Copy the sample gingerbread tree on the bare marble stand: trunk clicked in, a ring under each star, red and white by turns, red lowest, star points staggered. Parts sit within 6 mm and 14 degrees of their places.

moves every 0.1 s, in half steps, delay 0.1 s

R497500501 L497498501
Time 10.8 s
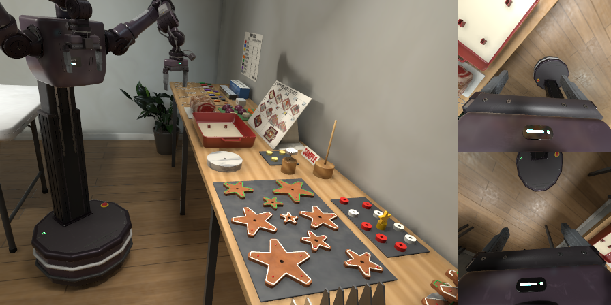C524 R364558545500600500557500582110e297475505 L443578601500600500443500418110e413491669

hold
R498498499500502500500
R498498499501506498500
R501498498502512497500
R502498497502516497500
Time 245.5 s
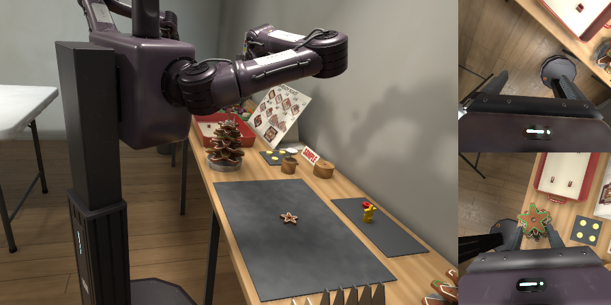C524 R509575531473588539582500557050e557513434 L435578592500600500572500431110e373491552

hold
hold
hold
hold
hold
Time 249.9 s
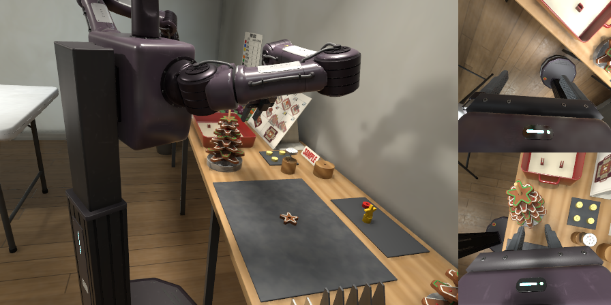C524 R530585517478588542589500546042e559522412 L435578591500600500572500431110e373491552

R598536463500526500500
R595536461500526500500
R595536461501524498500
R598538460501524498500e491516467
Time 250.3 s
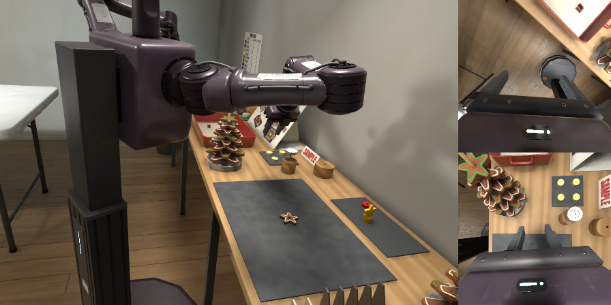C524 R551593509486588546596501529042e557528401 L435578592500600500572500431110e373491552

R598536463500524500500e493512471
R598536463500526500500e494516477
R597536462501526498500e494512481
R597536462501524498500
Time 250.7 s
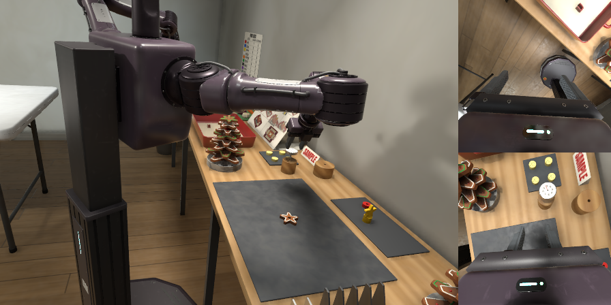C524 R573602500495588548599501510042e555531395 L435578592500600500572500431110e373491552

R597534462503524499500
R595538461500524500500
R597536462500526500500
R595536464501526498500
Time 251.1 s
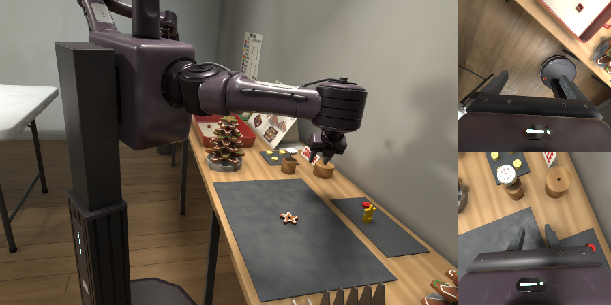C524 R595610491503587549600501492042e555534394 L435578592500600500572500431110e373491552

R595536461501524498500
R595536461501524498500
R597536462501526498500
R594536462501524498500
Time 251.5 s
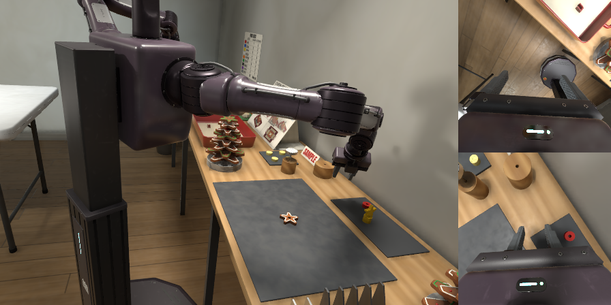C524 R616619482513587548596501473042e557537398 L435578592500600500572500431110e373491552

R586538467501522498500
R574542471501520498500
R545544480500512500500
R518540491500506500500
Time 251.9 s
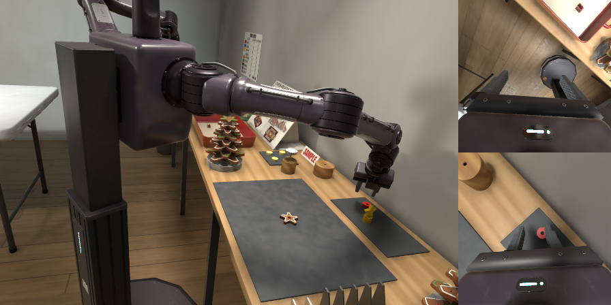C524 R634628475520587546591501459042e559541405 L435578592500600500572500431110e373491552

R501522498
R497504501
hold
hold
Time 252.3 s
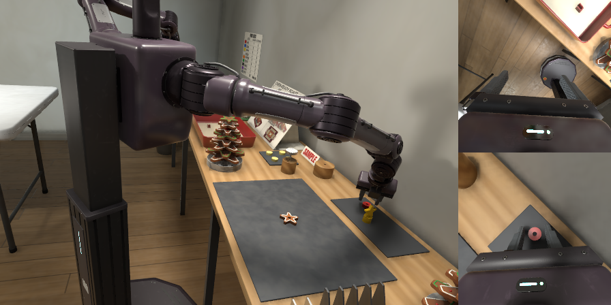C524 R635632475521587545590501457042e559543407 L435578592500600500572500431110e373491552

hold
hold
R497498501
R496498502
hold
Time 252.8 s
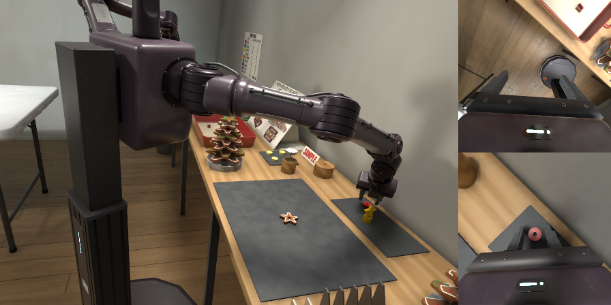C524 R635632475521587545590501457042e559543407 L435578592500600500572500431110e373491552

hold
hold
R495504497
R493510495
R495514497
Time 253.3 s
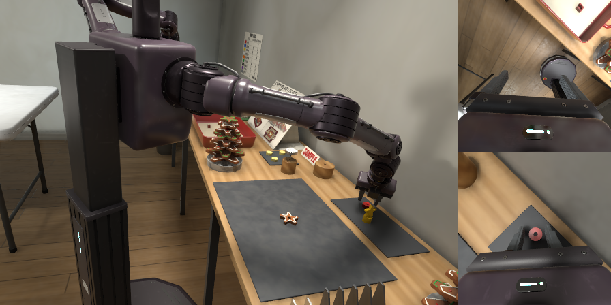C524 R635634475521587545590501457042e559543407 L435578592500600500572500431110e373491552

R497512498
R498508499
hold
hold
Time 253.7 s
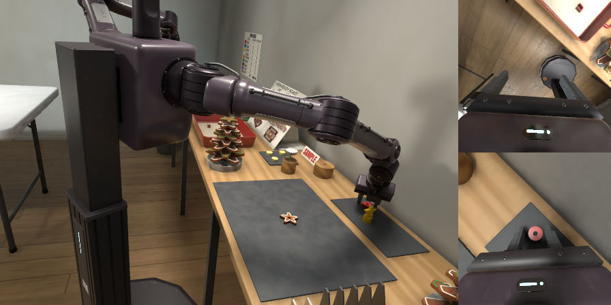C524 R635636475521587545590501457042e559544407 L435578592500600500572500431110e373491552

hold
R497496498499500497482
R497494498
R497476501500500500500e502486504
R493454503e501478496
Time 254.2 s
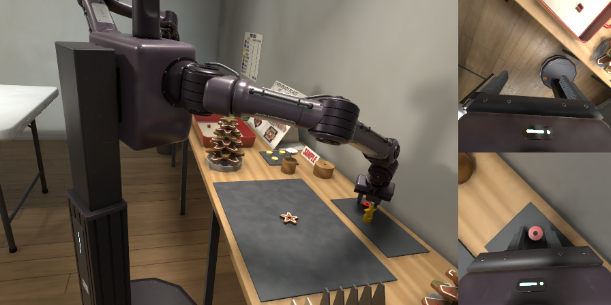C524 R634635475522587545590500457035e559543406 L435578592500600500572500431110e373491552

R473438511e498472479
R446434521
R425442531
R411452538
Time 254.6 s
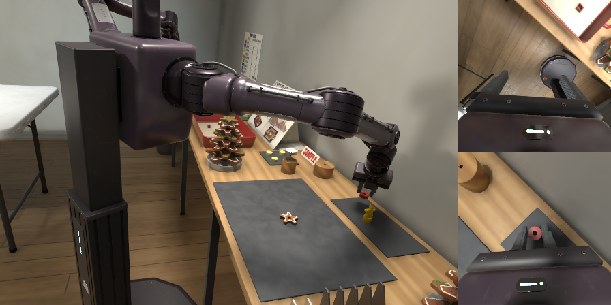C524 R627622478522586545590500457029e557537398 L435578592500600500572500431110e373491552

R405458544
R405458544
R406460542
R406458542
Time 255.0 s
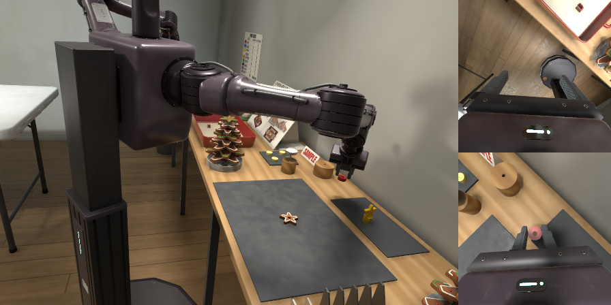C524 R607613488522587545590500457029e555536393 L435578592500600500572500431110e373491552

R406458542e504484512
R405458544
R405458544
R406460542
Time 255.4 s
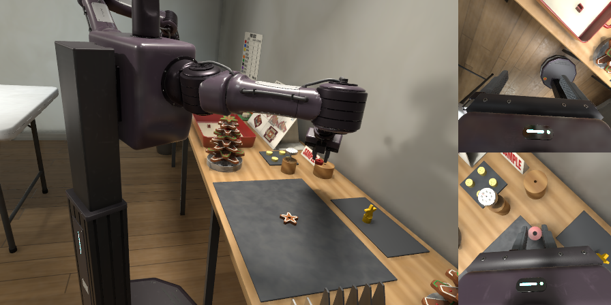C524 R587604498522587545590500457029e556532395 L435578592500600500572500431110e373491552

R406458542
R406458542e512472550
R406458542
R406458542
